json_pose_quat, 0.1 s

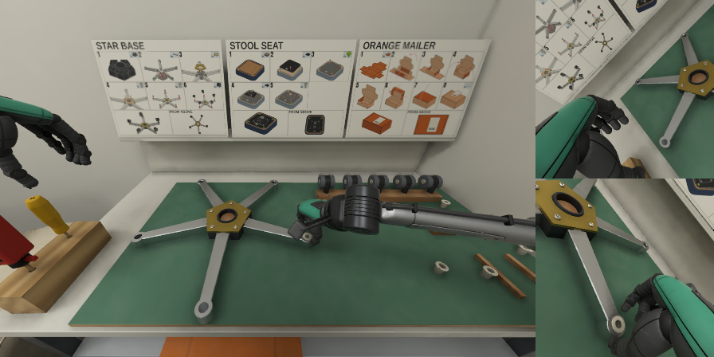R 512 -104 56, 9 -4 -99, 94 34 7, 23, tips 15 20 124, 15 72 126, 6 44 70, -10 41 63, -22 39 57. L 461 365 283, -1 0 -100, -98 20 1, 62, tips 15 -8 124, 21 -85 126, 4 -85 125, -12 -86 122, -27 -88 109. Base. Head 0 20. Camera 192 0 435, 84 0 -54, 0 -100 0
{"right": {"position": [0.512, -0.104, 0.056], "rotation": [0.050, 0.576, 0.816, 0.010], "gripper": 0.023, "thumb": [0.015, 0.020, 0.124], "index": [0.015, 0.072, 0.126], "middle": [0.006, 0.044, 0.070], "ring": [-0.010, 0.041, 0.063], "little": [-0.022, 0.039, 0.057]}, "left": {"position": [0.461, 0.365, 0.283], "rotation": [0.004, 0.632, -0.775, -0.002], "gripper": 0.062, "thumb": [0.015, -0.008, 0.124], "index": [0.021, -0.085, 0.126], "middle": [0.004, -0.085, 0.125], "ring": [-0.012, -0.086, 0.122], "little": [-0.027, -0.088, 0.109]}, "base": [0.000, 0.000, 0.000], "head": [0.001, 0.352]}

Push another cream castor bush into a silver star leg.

{"right": {"position": [0.512, -0.104, 0.059], "gripper": 0.021, "thumb": [0.015, 0.021, 0.124], "index": [0.015, 0.071, 0.126], "middle": [0.006, 0.044, 0.072], "ring": [-0.010, 0.041, 0.064], "little": [-0.021, 0.039, 0.059]}, "left": {"position": [0.461, 0.364, 0.283], "little": [-0.027, -0.087, 0.109]}}
